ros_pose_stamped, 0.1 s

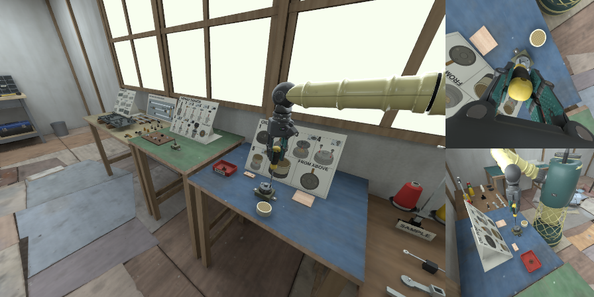R 744 -182 221, -1 0 -100, -5 100 0, 31. Base. Camera 141 4 552, 89 4 -46, 5 -100 0
pose: {position: {x: 0.7443, y: -0.1819, z: 0.2211}, orientation: {x: 0.025, y: -1.000, z: -0.002, w: 0.003}}
gripper: {position: 0.0310}
base: {forward: 0.0000, left: 0.0000, turn_left: 0.000}

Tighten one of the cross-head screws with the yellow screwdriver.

pose: {position: {x: 0.7441, y: -0.1844, z: 0.2188}, orientation: {x: -0.209, y: -0.978, z: 0.001, w: 0.003}}
gripper: {position: 0.0218}
base: {forward: 0.0000, left: 0.0001, turn_left: 0.000}
